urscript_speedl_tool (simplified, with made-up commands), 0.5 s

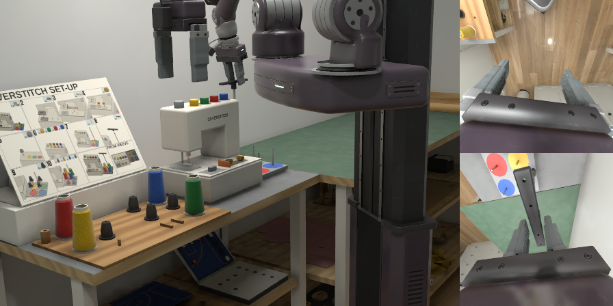R 14 231 2082, 16 97 18, -79 1 61, 30. L -88 104 1090, 0 100 0, 63 0 -78, 94. Base. Camera 537, -1 23 97, 100 3 0

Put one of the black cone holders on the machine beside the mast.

right: speedl(in_tool([-0.005, -0.001, -0.028, 0.00, 0.00, 0.00]), a=5)
right: rq_move(174)
left: speedl(in_tool([0.000, 0.000, 0.000, 0.00, 0.00, 0.00]), a=5)
left: rq_move(0)
set_base([0.000, 0.000, 0.000])
